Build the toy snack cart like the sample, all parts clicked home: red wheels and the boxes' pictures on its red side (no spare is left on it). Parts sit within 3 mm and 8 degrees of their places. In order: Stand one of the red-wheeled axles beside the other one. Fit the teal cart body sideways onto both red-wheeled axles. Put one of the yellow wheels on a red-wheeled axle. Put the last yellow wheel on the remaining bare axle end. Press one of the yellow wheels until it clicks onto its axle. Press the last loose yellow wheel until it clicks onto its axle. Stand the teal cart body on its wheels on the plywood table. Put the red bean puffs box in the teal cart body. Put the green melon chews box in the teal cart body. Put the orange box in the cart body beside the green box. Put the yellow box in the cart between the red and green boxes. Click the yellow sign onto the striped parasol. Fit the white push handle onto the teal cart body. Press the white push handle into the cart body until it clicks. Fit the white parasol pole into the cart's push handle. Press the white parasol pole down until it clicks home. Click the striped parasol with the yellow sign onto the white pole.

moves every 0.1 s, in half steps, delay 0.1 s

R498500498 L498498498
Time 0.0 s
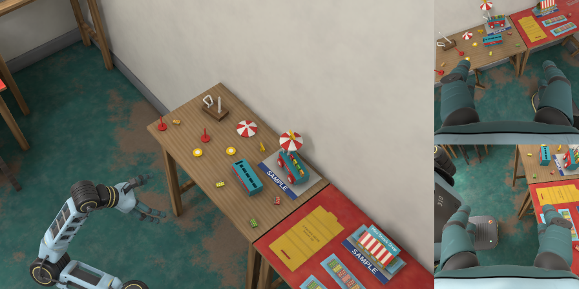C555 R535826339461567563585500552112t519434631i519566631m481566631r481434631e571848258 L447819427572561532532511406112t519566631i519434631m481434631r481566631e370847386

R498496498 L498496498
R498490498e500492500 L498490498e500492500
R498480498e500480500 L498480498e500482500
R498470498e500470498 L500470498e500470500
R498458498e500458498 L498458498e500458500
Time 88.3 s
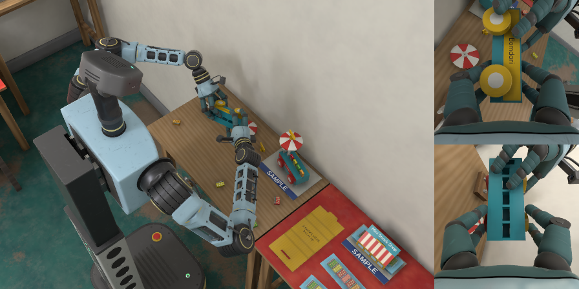C555 R512857529483527595518406530051t519465630i519533631m481543631r481456631e508840401 L497857539541572444451466420033t519524630i519475631m481475630r481524630e398808570

Rt500528491i500459483m500448482r500552482
Rr500552482
hold
Rt499526492
hold
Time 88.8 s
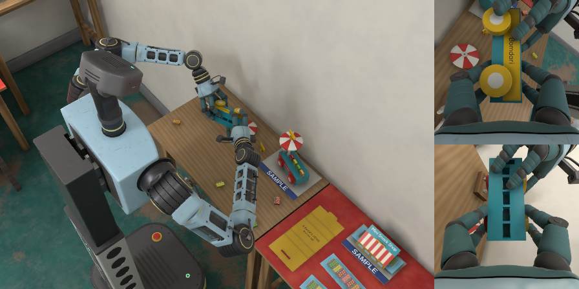C555 R512857529483527595518406530049t519467630i519532631m481542631r481457631e508840401 L497857539541572444451466420033t519524630i519475631m481475630r481524630e398808570

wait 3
R499498496
R499498496500500500500
hold
hold
Lt500485496i500525491m500524491r500476491
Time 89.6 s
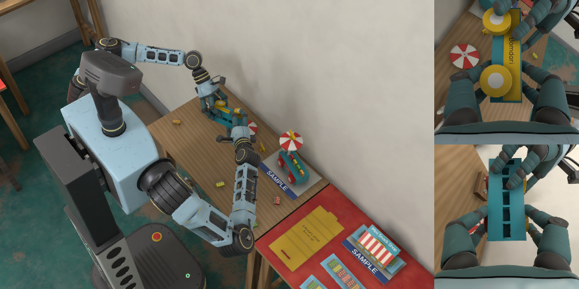C555 R512857529483527595518406530049t518467630i519532631m481542631r481457631e508840401 L497857539541572444451466420033t519524630i519475631m481475630r481524630e398808570

Lt500501500i500501500m500499500r500499500
L496498501t500502500i500498500m500498500r500502500
L493492505t500504500i500496500m500496500r500504500
L483472519t500510500i500489500m500490500r500511500
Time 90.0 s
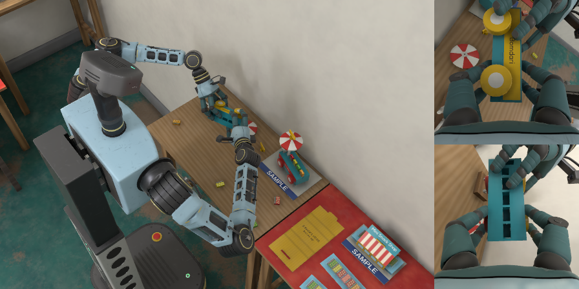C555 R512857529483527595518406530049t518467630i519532631m481542631r481457631e508840401 L497857540541572444451466420039t519527630i519472631m481472631r481527631e398808571

L472450535t500520500i500480499m500482500r500520499
L461434546t500515501i500484500m500485500r500516500
L458430550i500491500m500491500r500509500
L469448538t500501500
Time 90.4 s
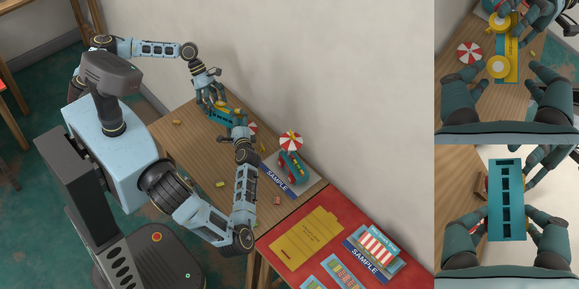C555 R512857529483527595518406530049t518467630i519532631m481542631r481457631e508840401 L492848546542572445451466419072t519544631i519456631m481457631r481544631e393804572

hold
Lm500499500
hold
hold
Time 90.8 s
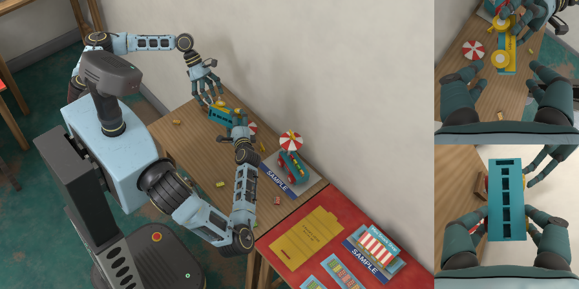C555 R512857529483527595518406530049t518467630i519532631m481542631r481457631e508840401 L490845549541572444451466420072t519544631i519456631m481456631r481544631e391803572

hold
hold
L498498498
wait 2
R501508488489502512500 L493508486508492492500t500487500i500512500m500512500r500488500
R501518476479504522500 L489516475514484483500
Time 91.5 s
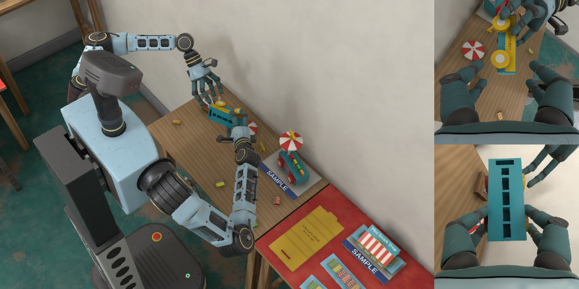C555 R512857529483527595518406530049t518467630i519532631m481542631r481457631e508840401 L490845549541572444451466420072t519544631i519456631m481456631r481544631e390803572

R504526466469506530500 L483522465520478476500t500487500i500512500m500512500r500488500
R503528462466508533500 L482522461522476474500t500495500i500505500m500505500r500495500
R504528462465508535500t501526493i499459483m499449482r499552482 L483522459522474474500t500496500i500505500m500505500r500495500
R507530461463508535500i499459483m499449482r499552482 L485524460522474474500t500497500i500505499m500505499r500495499
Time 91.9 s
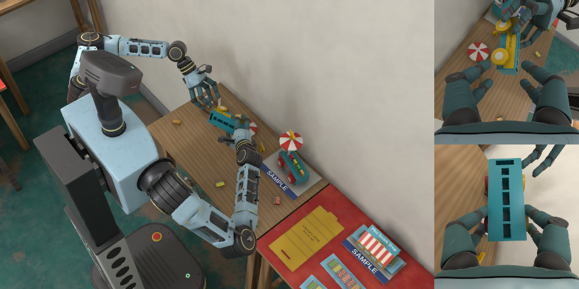C555 R512862524480539590534417544049t518467630i519532631m481542631r481457631e510838398 L488849545556572458458481411046t519530631i519468631m481468631r481532631e380802572

R506532462463508535500i499459483m499449482r499552482 L485524460521476472500t500487497i500521495m500520495r500480495
R506532462463510535500i499460483m499449482r499551482 L485520460520478474500t500495500i500508499m500508499r500492499
R506532462464510533500i499460483m499449482r499551482 L487512468515484479500t500502501i500499501m500498501r500502501
R504530462464512533500i499459483m499449482r499551482
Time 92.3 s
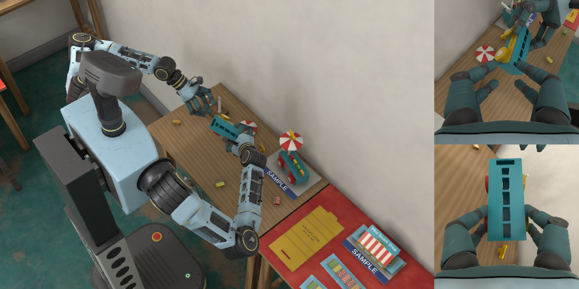C555 R513867518475552582551436557049t519467630i519532631m481542631r481457631e512836397 L486853539571566475470497405025t519522630i519480629m481480629r481520629e373803570

R504530462462512530500i499459483m499449482r499551482
R504530462462514530500i499459483m499449482r499551482 Lt500502500
R506532462463514528500i499459483m499449482r499551482 Li500498500m500499500
R506532462461514528500i499459483m499449482r499551482
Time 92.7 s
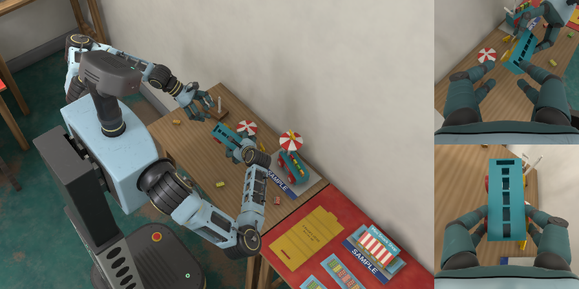C555 R514873511471563572565459563049t519467630i519532631m481542631r481457631e513834397 L486853538574564479472500404039t519528631i519473631m481472631r481528631e373803570

R504532462461516528500i499459483m499449482r499551482
R504530462461516528500i499459483m499449482r499551482
R506530462461516528500i499459483m499449482r499551482
R506530464463514527500i499459483m499449482r499551482
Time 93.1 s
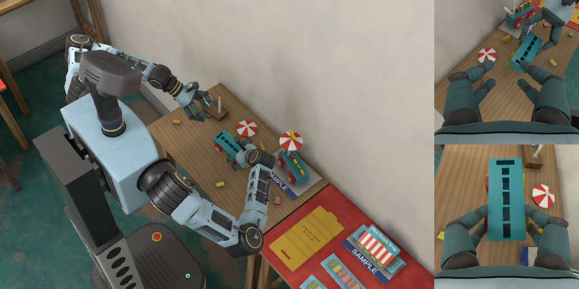C555 R515878505465572560576484563049t519467630i519532631m481542631r481457631e514833399 L486853538574564479472500404040t519528631i519472631m481472631r481528631e373803570

R504522474473510519500i499459483m499449482r499551482
Ri499459483m499449482r499551482
Ri499459483m499449482r499551482
Ri499459483m499449482r499551482
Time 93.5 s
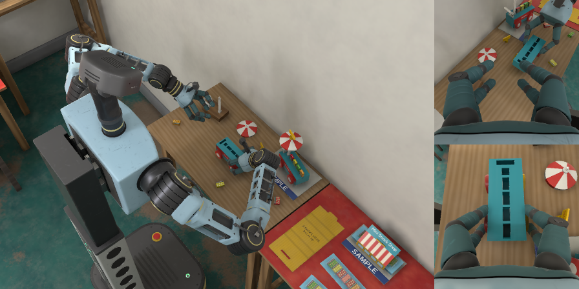C555 R516882501461576551580501560049t519467630i519532631m481542631r481457631e515833400 L486853538574564479472500404040t519528631i519472631m481472631r481528631e373803570

Ri499459483m499449482r499551482
Ri499459483m499449481r499551482
R498504498i498459483m499449481r499551482
R498512498502498500500i498459483m499449482r499551482
R500520498i498459483m499449482r499551482
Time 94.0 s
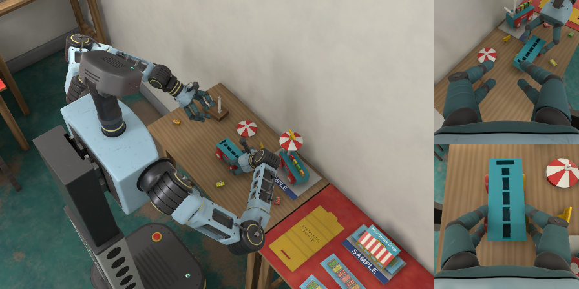C555 R515883501461576551580501560049t519467630i519532631m481542631r481457631e515833400 L486853538574564479472500404040t519528631i519472631m481472631r481528631e373803570

R500520498i498459483m498449482r498551482
R500514498i498459483m498449482r498551482
Ri498459483m498449482r498551482
Ri498459483m498449482r498551482
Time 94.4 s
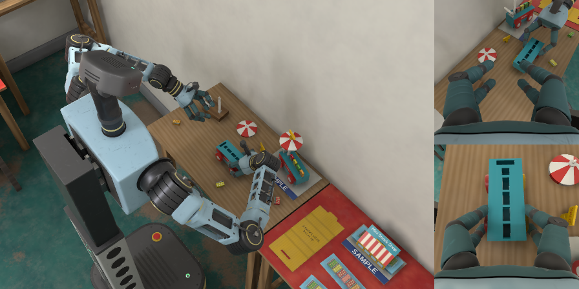C555 R516885501460576551579501561049t519467630i519532631m481542631r481457631e514834400 L486853538574564479472500404040t519528631i519472631m481472631r481528631e373803570

R498500500i498459483m498449482r498551482
Ri498459483m498449482r498551482
Ri498459483m498449482r498551482
Ri498459483m498449482r498551482
Ri498459483m498449482r498551482
Ri498459483m498449482r498551482
Ri498459483m498449482r498551482
Ri498459483m498449482r498551482
Ri498459483m498449482r498551482
Ri498459483m498449482r498551482
Ri498459483m498449482r498551482
Ri498459483m498449482r498551482
Ri498459483m498449482r498551482
Rt500519496i499468489m499460489r499541490
R500498498t500507499i500489498m499486499r499514499
R500496498t500499500i500501500m500501500r500499500
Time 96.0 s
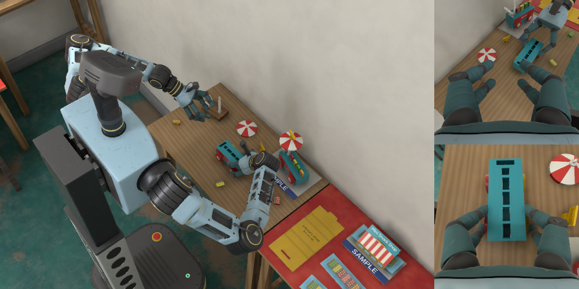C555 R516886501460576551579501561050t519467630i519533631m481543631r481457631e514834401 L486853538574564479472500404040t519528631i519472631m481472631r481528631e373803570

Rt500497500i500503500m500503500r500497500
R498494498t500495500i500505500m500505500r500495500
Rt500480501i500521500m500516500r500484500
R501492496t500480501i500521500m500516500r500484500
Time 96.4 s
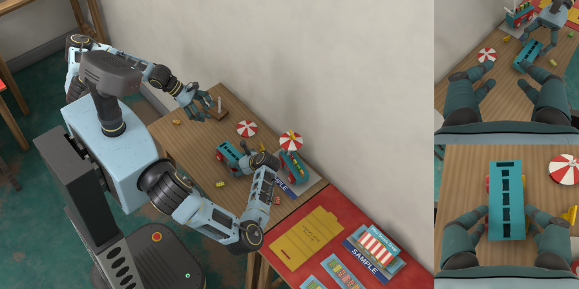C555 R516885501460576551579501561064t519459631i519539631m481549631r481451631e514834400 L486853538574564479472500404040t519528631i519472631m481472631r481528631e373803570

R504476491t500486500i500515500m500508500r500492500
R509458486t500496500m500499500r500502500
R513444480
R515438479m500497500
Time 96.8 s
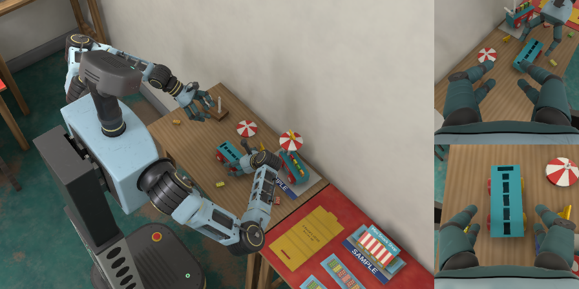C555 R517880499460576551579500561092t519445631i519554631m481556631r481444631e515832398 L486853538574564479472500404040t519528631i519472631m481472631r481528631e373803570

R515436479m500498500
R513440478
R509456486
R504474491
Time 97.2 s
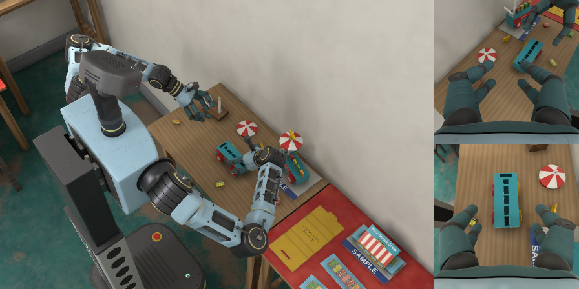C555 R519870496460576551579500561092t519446631i519554631m481554631r481446631e517828395 L486853538574564479472500404040t519528631i519472631m481472631r481528631e373803570

hold
hold
hold
hold
R518506475489506495500t500511500i500489500m500489500r500512500
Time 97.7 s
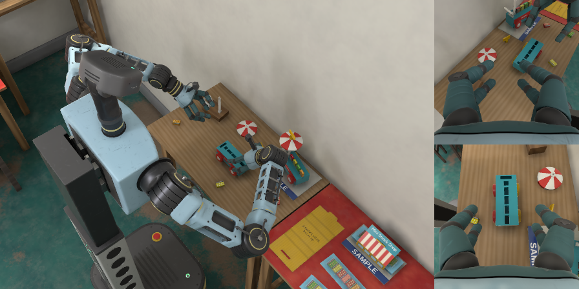C555 R520869496460576551579501561092t519446631i519554631m481554631r481446631e518828395 L486853538574564479472500404040t519528631i519472631m481472631r481528631e373803570

R535512453478512489500
R550518433467516482500t500511500i500489500m500489500r500511500
R554520426464518479500t500511500i500489500m500489500r500511500
R554520424464518479500t500511500i500489500m500489500r500512500
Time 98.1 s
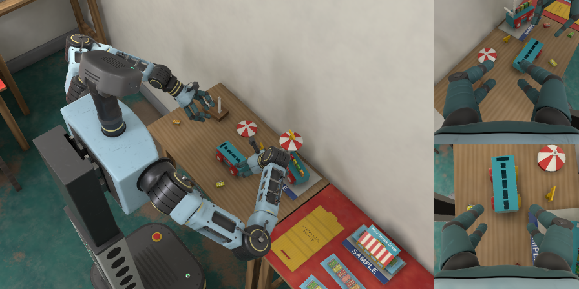C555 R526872487469585542584503555068t519459631i519543631m481542631r481458631e519824391 L486853538574564479472500404040t519528631i519472631m481472631r481528631e373803570

R556520424464518478500t500511500i500489500m500489500r500512500
R556520424462518477500t500512500i500488500m500488500r500512500
R556520424462518479500t500507500i500488500m500488500r500511500
R556520424462518479500t500506500i500495500m500495500r500505500
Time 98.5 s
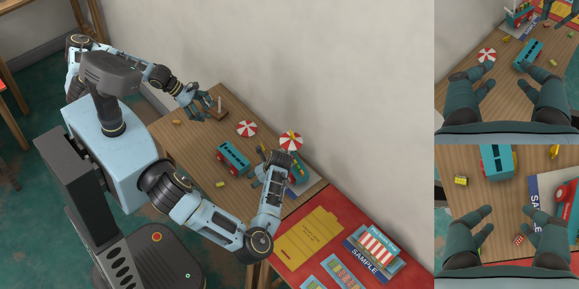C555 R536876475484595526589503545041t519472632i519529632m481529632r481471631e520820388 L486853538574564479472500404040t519528631i519472631m481472631r481528631e373803570

R556520424462518479500t500504500i500495500m500495500r500505500
R556520424462518477500t500509498i500489497m500489497r500511497
R553520428464524479500t500502499i500498499m500498499r500502499
R538514449472558488500i500499500m500499500e505494503
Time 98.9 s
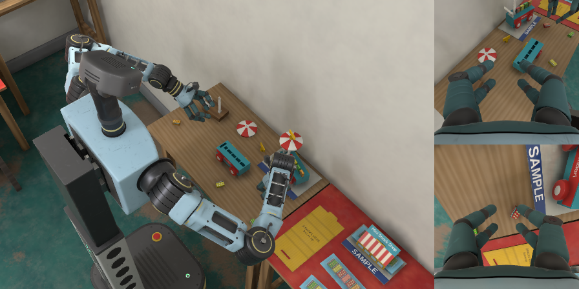C555 R545879462496600506594501535026t519479630i519521630m481521630r481480630e521818387 L486853538574564479472500404040t519528631i519472631m481472631r481528631e373803570

R521506472485588495500t500497501i500503501m500503501r500496501
R507502487495580497500r500498501
R501500496498550500500
hold
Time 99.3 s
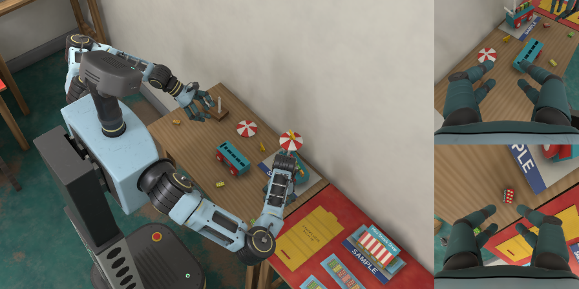C555 R548880458500600500600500494032t519476631i519524631m481524631r481476631e521818387 L486853538574564479472500404040t519528631i519472631m481472631r481528631e373803570

hold
R498498500
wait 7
R498500500
hold
hold
R498518500500502498500
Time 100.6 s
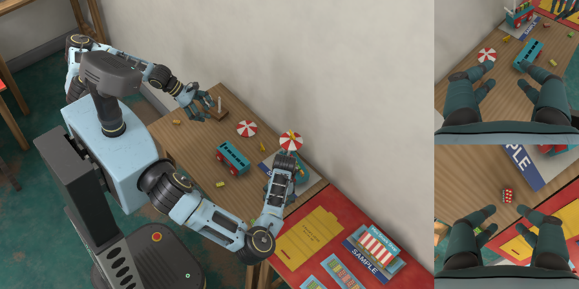C555 R548880458500600500600500492032t519476631i519524631m481524631r481476631e521818387 L486853538574564479472500404040t519528631i519472631m481472631r481528631e373803570

R498536500500504498500
R498546498
R498544500500504500500
R498542498
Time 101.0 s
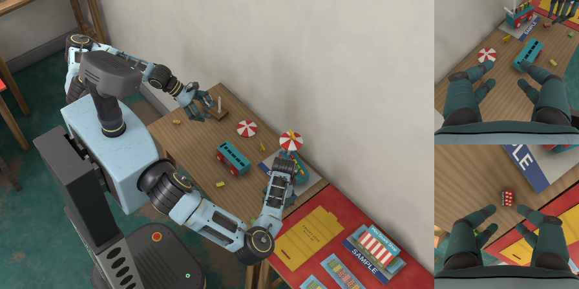C555 R548887458500600500600500491032t519476631i519524631m481524631r481476631e520820388 L486853538574564479472500404040t519528631i519472631m481472631r481528631e373803570

R498538500
R498526500
hold
hold
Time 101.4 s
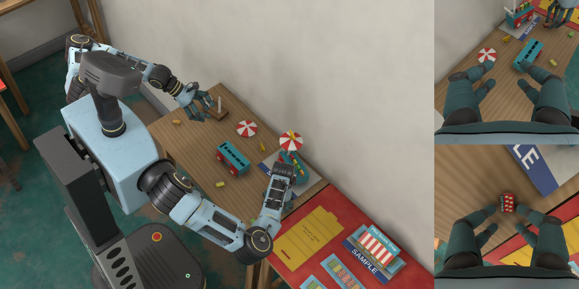C555 R548892459500600500599500490032t519476631i519524631m481524631r481476631e519822389 L486853538574564479472500404040t519528631i519472631m481472631r481528631e373803570

hold
hold
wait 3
Rt500511500i500489500m500489500r500511500 L538490488486500507500t500495500i500505500m500505500r500495500e547504511
Rt500504499i500495499m500495499r500505499 L575482478474498517500
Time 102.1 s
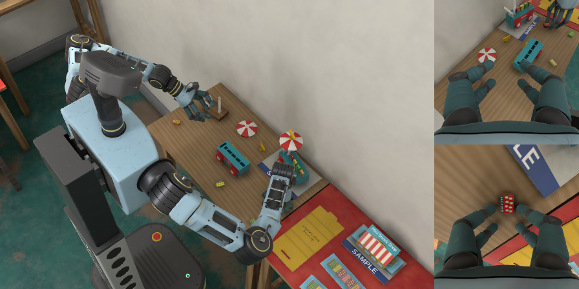C555 R548892458500600500599500490029t519478631i519523631m481523631r481477631e519822389 L487853537573564478472499404039t519527631i519472631m481473631r481527631e374804570

Rt500504500i500496500m500496500r500504500 L607474469464498523500t500495500i500505500r500495500
Rt500505500i500495500m500495500r500505500 L617470465459496526500t500499500i500502500m500501500r500498500
R500500498t500505500i500496500m500496500 L619468463459496526500t500495499i500508498m500507498r500493498
Rt500505500i500495500m500495500r500505500 L617466463458496523500t500498500i500502500m500502500r500498500
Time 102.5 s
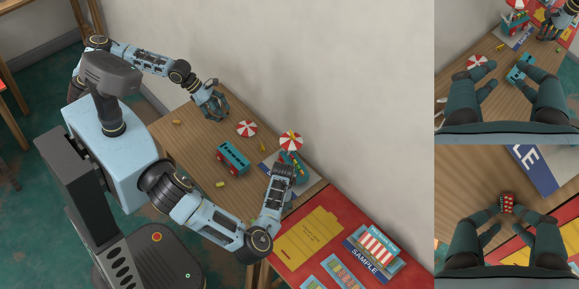C555 R548892459500600500599500490017t519484632i519517631m481516631r481484631e519822389 L505849532564568465476475406029t519522631i519478631m481477631r481522631e395807571

Rt500504498i500494498m500496498r500504498 L617468463458496523500t500495498i500507498m500507498r500493498
Rt500508496i500486494m500489495r500510495 L611470464460496522500t500501501i500499501m500499501r500501501
Rt500512494i500479490m500484492r500516492 L580478473472496516500m500499501
R498496500 Lt500502501
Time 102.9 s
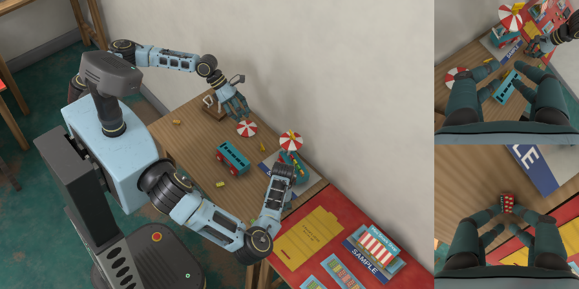C555 R549892458500600500599500490014t519485630i519516631m481507627r481493628e519822389 L522844526556567451482452414024t519521631i519481631m481480630r481520631e416809566

R495474503502500498500t500513495i500480491 L513494495
R490452510506500499500m500491496r500509496 Li500499500
R481442531517502498500
R472448549530502496500
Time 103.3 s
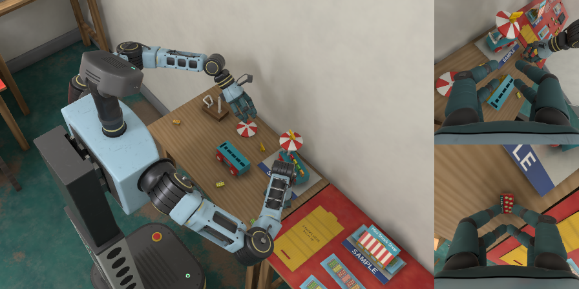C555 R547886460501600503599500490014t519485630i519515631m481506627r481494627e519821387 L524844525556566450483450415026t519521631i519479631m481479631r481521631e418809565

R465456566538504494500
R459460573543504493500
R458460579545504492500
R458462579547504492500
